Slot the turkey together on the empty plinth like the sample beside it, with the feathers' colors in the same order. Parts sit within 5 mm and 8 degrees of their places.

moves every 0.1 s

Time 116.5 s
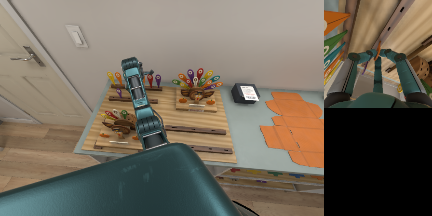C553 R460638382484599504493503400007t500487653i509505653m489506652e489607305 E573554

R500484500t500517492i485491490m517490491
R500482499500500501500t500528483i473484477m530483477
R502481496500501503500t500535475i464479464m536479466
R505479493500502507500t500535474i467480466m532481468
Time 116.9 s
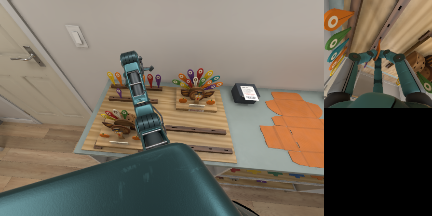C553 R460631381482598504493503400000t500489653i506503651m494503650e489605306 E573554

R509480483500503514500i468481468m533481467
R514483473501504519500t500533475i466481465
R517486462501503520500t500533476
R518486453501501520500
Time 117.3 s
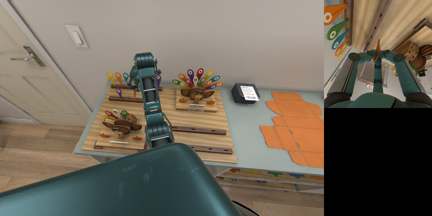C553 R465623370458591507487502401000t500489653i505503651m494503650e498615302 E573554

R516489448501499518500
R514492447501498515500
R510495450501498512500
R507499454501497509500
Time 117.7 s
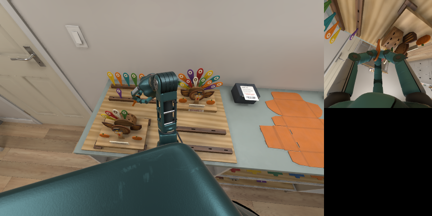C553 R471618348439578509488502401000t500489653i505503651m494503650e508629291 E573554

R504502460501497506500
R501505469500498504500
R497508480500498503500
R496509490
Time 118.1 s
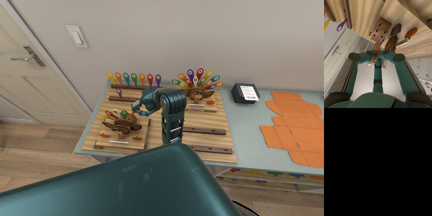C553 R472619335433574508490502400000t500489653i505503651m494503650e511636281 E573554

R497506496
hold
hold
hold
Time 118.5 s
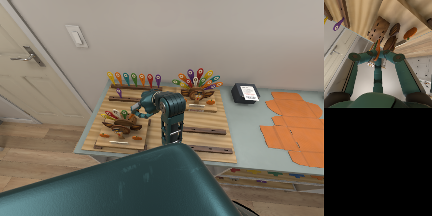C553 R471621334433574508491502400000t500489653i505503651m494503650e511637280 E573554

R499504500
R498508500
R497509500
R496507500
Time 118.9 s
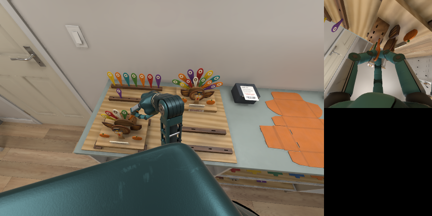C553 R470624334433574507491502400000t500489653i505503651m494503650e510638277 E573554

R496506500
R497504500
R498502500
hold
hold
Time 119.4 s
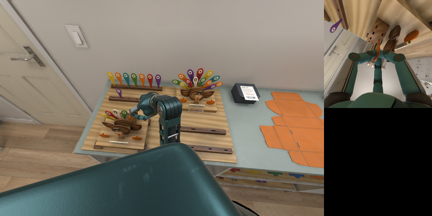C553 R469626334433574508491502400000t500489653i505503651m494503650e510639276 E573554

R497506502499500501500
R494512503498499501500
R493512502
R493510501499500500500
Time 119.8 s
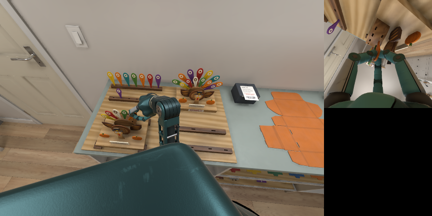C553 R467629334432573506492500400000t500489653i505503651m494503650e509640274 E573554

hold
R498503500
hold
hold
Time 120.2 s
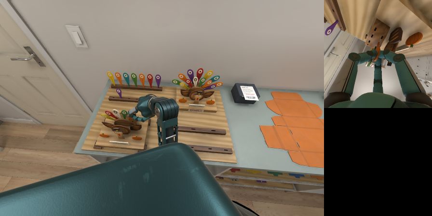C553 R466630334432573506492500400000t500489653i505503651m494503650e509640273 E573554

R499501500t500518490i480488485m519489486
R500500500t500499500i499500500m501500500
Ri501500500m499500500
R500500500t500499500i501501500m499501500
